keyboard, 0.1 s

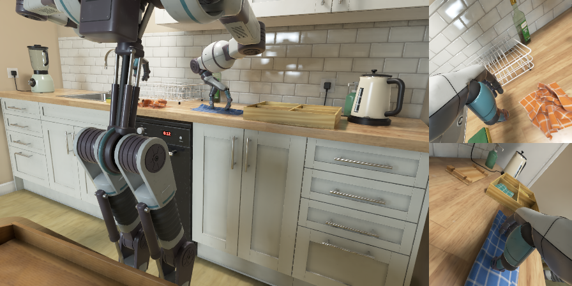R 34 192 1536, 1 100 -1, 88 -2 -48, 70, tips 21 13 153, 30 103 155, 5 103 154. L -442 56 1723, -1 100 0, -47 0 -88, 45, tips 22 -25 153, 30 -91 154, 5 -91 155. Base. Camera 1128, 1 25 97, 100 -3 0

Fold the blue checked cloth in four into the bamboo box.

R> f2
